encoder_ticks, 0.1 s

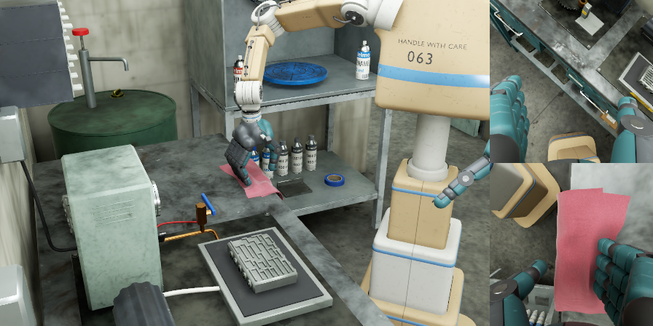R joints -38 72 115 66 -66 54, 176 -513 32, -7 6 -100, 74 -66 -9, 84, tips 0 -56 180, 43 54 183, 14 54 183, -14 54 183, -43 54 183. L joints 27 10 113 20 -103 108, 595 176 248, 53 -21 -82, -6 -98 21, 156, tips 0 97 180, 43 -93 183, 14 -93 183, -14 -93 183, -43 -93 183. Torso joints 677. Camera 1656 127 837, -82 -38 -44, -41 91 -2
1617,2869,3357,2800,1299,2666,84,0,-56,180,43,54,183,14,54,183,-14,54,183,-43,54,183,2355,2166,3338,2276,873,3273,156,0,97,180,43,-93,183,14,-93,183,-14,-93,183,-43,-93,183,677

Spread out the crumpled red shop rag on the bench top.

1580,2862,3394,2782,1311,2710,83,0,-56,180,43,46,183,14,52,183,-14,56,183,-43,56,183,2355,2166,3338,2276,872,3273,156,0,97,180,43,-93,183,14,-93,183,-14,-93,183,-43,-93,183,677
